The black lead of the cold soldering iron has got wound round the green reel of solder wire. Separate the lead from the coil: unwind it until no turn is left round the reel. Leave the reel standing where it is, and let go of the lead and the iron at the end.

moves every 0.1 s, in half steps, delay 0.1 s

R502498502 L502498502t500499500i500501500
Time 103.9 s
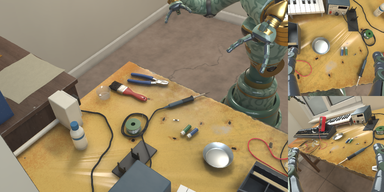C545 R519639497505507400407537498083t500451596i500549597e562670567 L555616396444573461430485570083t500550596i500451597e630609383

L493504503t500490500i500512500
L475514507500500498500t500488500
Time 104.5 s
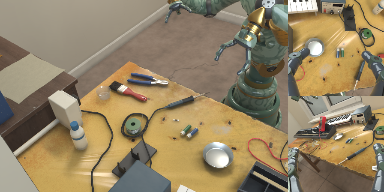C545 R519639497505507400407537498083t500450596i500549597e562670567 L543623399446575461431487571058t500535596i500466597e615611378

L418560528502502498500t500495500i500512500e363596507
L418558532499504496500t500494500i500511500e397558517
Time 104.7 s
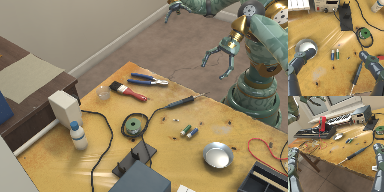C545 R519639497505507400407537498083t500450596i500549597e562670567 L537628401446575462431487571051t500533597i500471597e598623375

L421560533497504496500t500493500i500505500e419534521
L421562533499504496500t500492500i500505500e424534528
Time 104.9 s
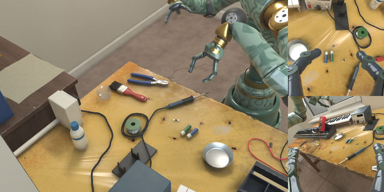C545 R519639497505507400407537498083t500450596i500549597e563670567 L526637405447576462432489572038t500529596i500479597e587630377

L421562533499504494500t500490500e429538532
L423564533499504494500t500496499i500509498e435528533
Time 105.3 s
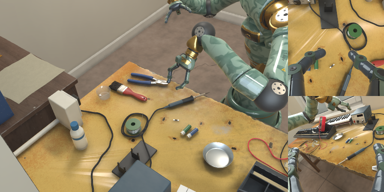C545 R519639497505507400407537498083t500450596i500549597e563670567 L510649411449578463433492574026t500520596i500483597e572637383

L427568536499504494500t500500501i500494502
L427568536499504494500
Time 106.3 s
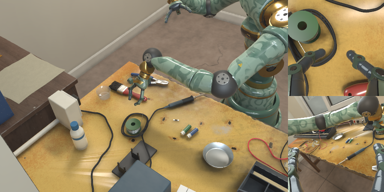C545 R519639497505507400407537498083t500450596i500549597e563670567 L475683428456583465438500578024t500518596i500483597e548649409

L500500500500500500500
hold
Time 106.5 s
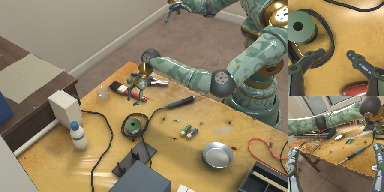C545 R519639497505507400407537498083t500450596i500549597e563670567 L474683428456583465438500579024t500518596i500483597e547649410

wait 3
L504496499
hold
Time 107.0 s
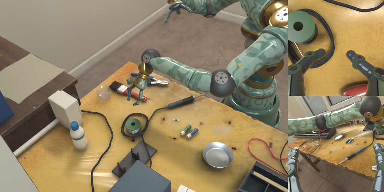C545 R519639497505507400407537498083t500450596i500549597e563670567 L474683428456583465438500579024t500518596i500483597e547649410

hold
L502500498
L499512492
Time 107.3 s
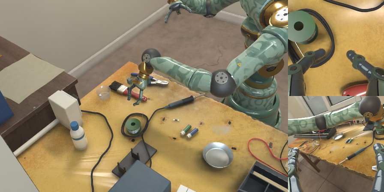C545 R519639497505507400407537498083t500450596i500549597e563670567 L474683428456583465438500579024t500518596i500483597e547649410

L494526489
L489538486
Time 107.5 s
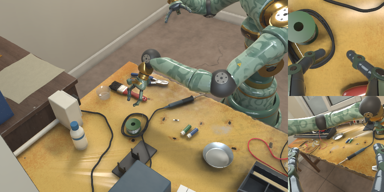C545 R519639497505507400407537498083t500450596i500549597e563670567 L474683428456583465438500579024t500518596i500483597e547649410

L487544486
L492540489
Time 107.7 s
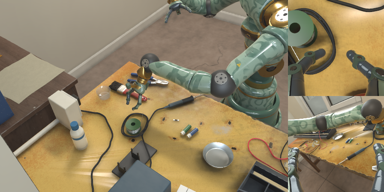C545 R519639497505507400407537498083t500450596i500549597e563670567 L472688426456583465438500579024t500518596i500483597e547650411

L497532493t500495500i500505500
L499526496
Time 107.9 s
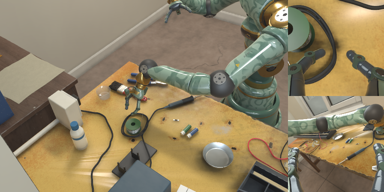C545 R519639497505507400407537498083t500450596i500549597e563670567 L471692425456583465438500579024t500518596i500483597e547652413

L502522498t500495500i500505500
L502514500t500495500i500506500
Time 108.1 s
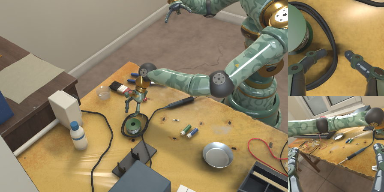C545 R519639497505507400407537498083t500450596i500549597e563670567 L471696424456583465438500579018t500514596i500486597e547653413

Lt500495500i500505500
Lt500495500
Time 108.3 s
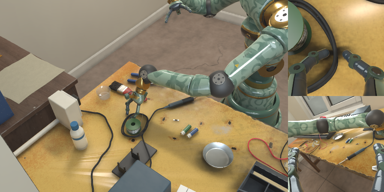C545 R519639497505507400407537498083t500450596i500549597e563670567 L471697424455583465438500579014t500512596i500487597e547653414

Lt500495500i500506500
Lt500495500
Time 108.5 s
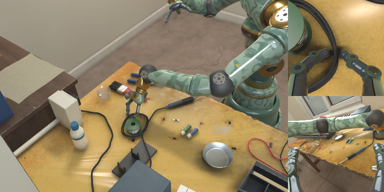C545 R519639497505507400407537498083t500450596i500549597e563670567 L471697424456582465438500579011t500509597i500488597e547653414

Lt500495500
Lt500494500i500506500
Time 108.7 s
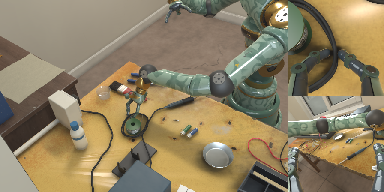C545 R519639497505507400407537498083t500450596i500549597e563670567 L471697424456582465438500579008t500508597i500488597e547653414

Lt500494500i500506500
L502504500t500494499i500507499
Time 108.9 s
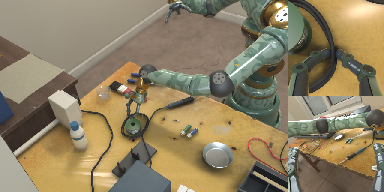C545 R519639497505507400407537498083t500450596i500549597e563670567 L471697424456582465438500579005t500505597i500489597e547653414

L504494501i500508499
L506480501t500495499
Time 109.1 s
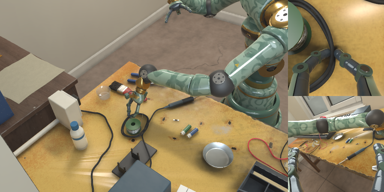C545 R519639497505507400407537498083t500450596i500549597e563670567 L471697424456582465438500579003t500503597i500489598e547653414

L509464502t500492496i500512495
L509458504t500480487i500527483
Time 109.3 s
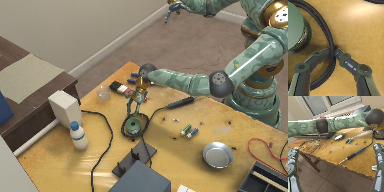C545 R519639497505507400407537498083t500450596i500549597e563670567 L471695425456583465438500579002t500503598i500490599e547653413

L509464502t500472477i500537468
L506470501t500470473i500539462
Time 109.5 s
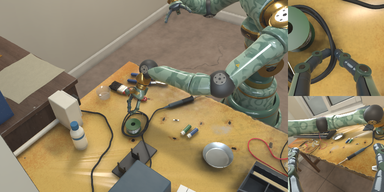C545 R519639497505507400407537498083t500450596i500549597e563670567 L472691425456583465438500579002t500503598i500490598e547651412

L504482501t500470472i500539461
Lt500469472
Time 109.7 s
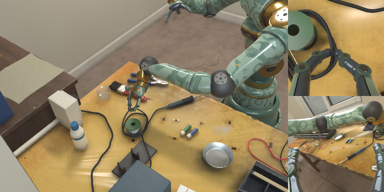C545 R519639497505507400407537498083t500450596i500549597e563670567 L472688425456583465438500579001t500502598i500490598e547650411

Li500540460
Lt500469471i500540459
L504496499t500469469i500540457
L511482494
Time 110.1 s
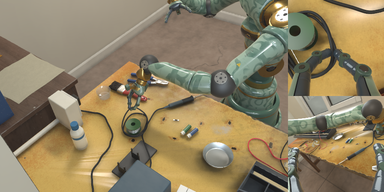C545 R519639497505507400407537498083t500450596i500549597e563670567 L472688425456583465438500579001t500502598i500490598e547650411

L522466486
L534456475t500469470
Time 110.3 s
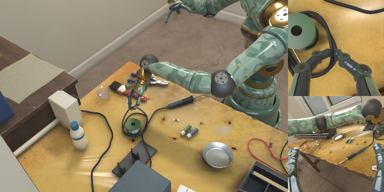C545 R519639497505507400407537498083t500450596i500549597e563670567 L473686425456583465438500579001t500502597i500490598e548649410

L543454468502500498500
L552460462
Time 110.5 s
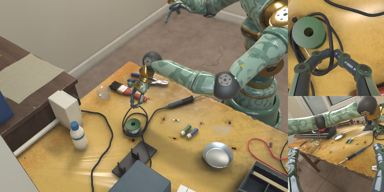C545 R519639497505507400407537498083t500450596i500549597e563670567 L476682423456583465438500579001t500502597i500490597e550648406

L557472459i500540458
L561488458
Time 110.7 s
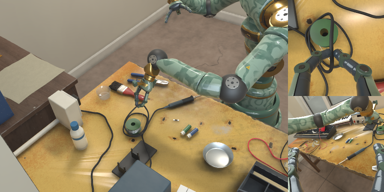C545 R519639497505507400407537498083t500450596i500549597e563670567 L481677419457583466438500579001t500502597i500491597e554647400

L563504456
L561518456502500498500
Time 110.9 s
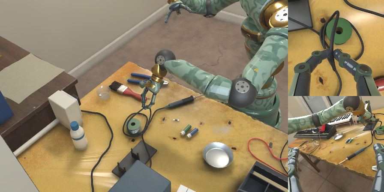C545 R519639497505507400407537498083t500450596i500549597e563670567 L486676415457583466438500579001t500502597i500491597e559646395

L555528459
L550538464
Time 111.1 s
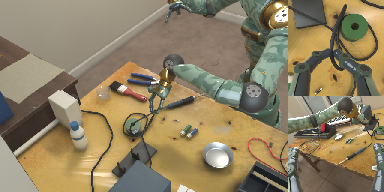C545 R519639497505507400407537498083t500450596i500549597e563670567 L494678409457584466438500579001t500502597i500491597e566646390

L545546467
L534550473
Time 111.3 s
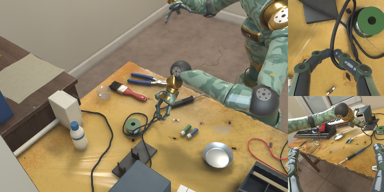C545 R519639497505507400407537498083t500450596i500549597e563670567 L498681406457584467438500579001t500502597i500491597e571646386

L525548481502500500500i500540459
L516544487t500477481i500534472
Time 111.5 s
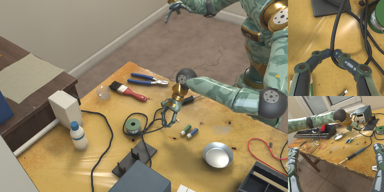C545 R519639497505507400407537498083t500450596i500549597e563670567 L503687402457584467438500579001t500502597i500491597e575646385

L511536492500500498500t500496494i500514492
L507520497t500513499i500495499
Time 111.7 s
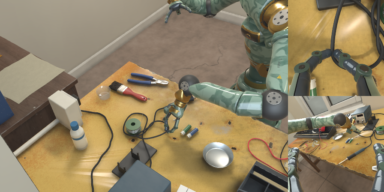C545 R519639497505507400407537498083t500450596i500549597e563670567 L504691401458584467438499579001t500502597i500491597e577647384

L504506499500500500500t500515499i500491499
Lt500516500i500488500
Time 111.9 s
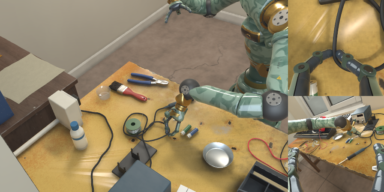C545 R519639497505507400407537498083t500450596i500549597e563670567 L505695400458585467438500579003t500506596i500492596e578648384

Lt500508500i500492501
Lt500501500i500497500
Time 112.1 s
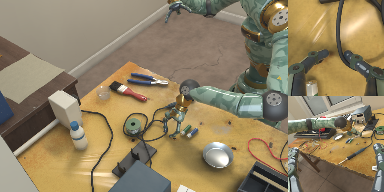C545 R519639497505507400407537498083t500450596i500549597e563670567 L505695400458585467438500579021t500517596i500485596e578648384

hold
L500498502i500501500
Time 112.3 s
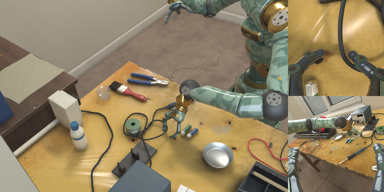C545 R519639497505507400407537498083t500450596i500549597e563670567 L505695400458585467438500579027t500519596i500482597e578648384

hold
L500498502
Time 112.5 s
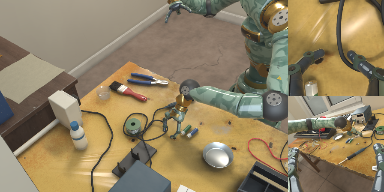C545 R519639497505507400407537498083t500450596i500549597e563670567 L505695400458585467438500579025t500518596i500482596e578648384

hold
hold
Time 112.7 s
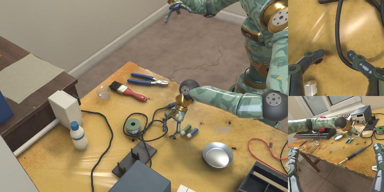C545 R519639497505507400407537498083t500450596i500549597e563670567 L505695401458585467438500579024t500518596i500483597e578648384

hold
hold
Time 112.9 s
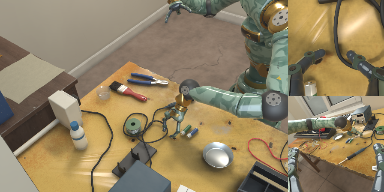C545 R519639497505507400407537498083t500450596i500549597e563670567 L505695401458585467438500579024t500518596i500483597e578648384

hold
hold
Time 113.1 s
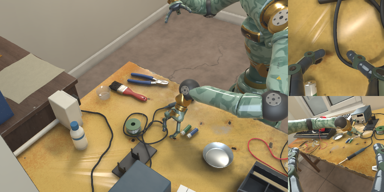C545 R519639497505507400407537498083t500450596i500549597e563670567 L505695401458585467438500579024t500518596i500483597e578648384

L502478502
L501456504
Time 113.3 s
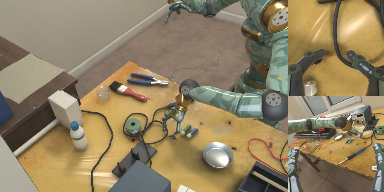C545 R519639497505507400407537498083t500450596i500549597e563670567 L505695401458585467438500579024t500518596i500483597e578648384

L488440512e480480500
L472436526
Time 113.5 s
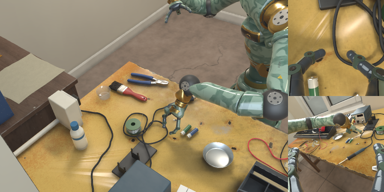C545 R519639497505507400407537498083t500450596i500549597e563670567 L505689401458585467438500579024t500518596i500483597e578647384

L450454548
L431478564498500502500
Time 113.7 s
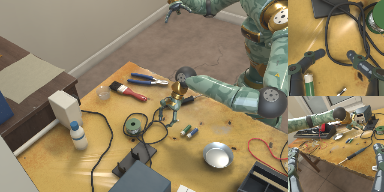C545 R519639497505507400407537498083t500450596i500549597e563670567 L501683404458585467438500579024t500518596i500483597e574645384

L422494572
L422500572498500502500
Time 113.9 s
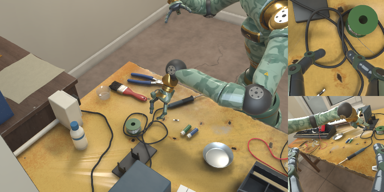C545 R519639497505507400407537498083t500450596i500549597e562670567 L492682412458584467438500579024t500518596i500483597e566646390

L429502568498500502500
L436500561498500502500
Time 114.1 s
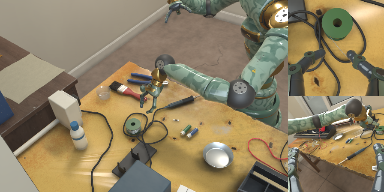C545 R519639497505507400407537498083t500450596i500549597e562670567 L484682419457584466438500579024t500518596i500483597e557648397

L450498546498500502500
L467500531498500502500
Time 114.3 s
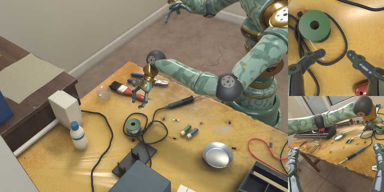C545 R519639497505507400407537498083t500450596i500549597e563670567 L477682425457583466438500579024t500518596i500483597e551648404

L485498515
L497498505
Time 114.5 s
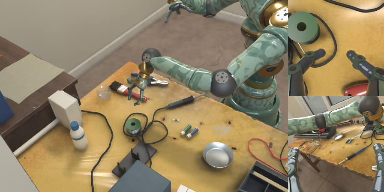C545 R519639497505507400407537498083t500450596i500549597e563670567 L474682428456583465438500579024t500518596i500483597e547648409

hold
hold
hold
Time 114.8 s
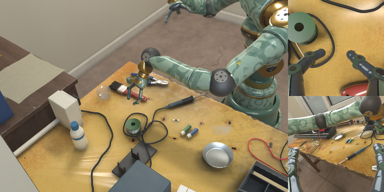C545 R519639497505507400407537498083t500450596i500549597e563670567 L474682428456583465438500579024t500518596i500483597e547648410

hold
L504500497
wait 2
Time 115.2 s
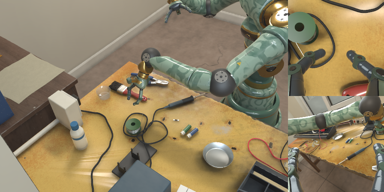C545 R519639497505507400407537498083t500450596i500549597e563670567 L474683428456583465438500579024t500518596i500483597e547648410

hold
L497512494
L492526489
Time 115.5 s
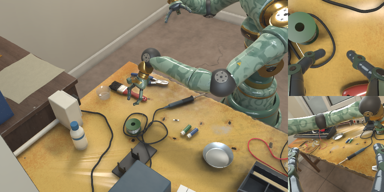C545 R519639497505507400407537498083t500450596i500549597e563670567 L474683428456583465438500579024t500518596i500483597e547648410

L489538486
L489544486
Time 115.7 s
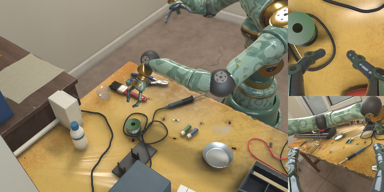C545 R519639497505507400407537498083t500450596i500549597e563670567 L473685427456583465438500579024t500518596i500483597e547649410

L492540489
L495532495t500495500i500505500
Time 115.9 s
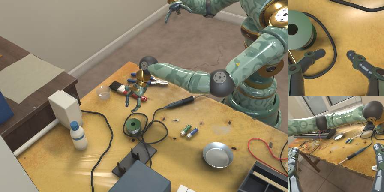C545 R519639497505507400407537498083t500450596i500549597e563670567 L471690425456583465438500579024t500518596i500483597e547650412

L499528496
L502524498
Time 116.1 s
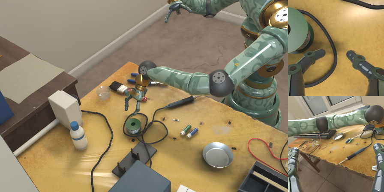C545 R519639497505507400407537498083t500450596i500549597e563670567 L471693425456583465438500579024t500518596i500483597e547651413

L502512500t500495500i500505500
Li500505500
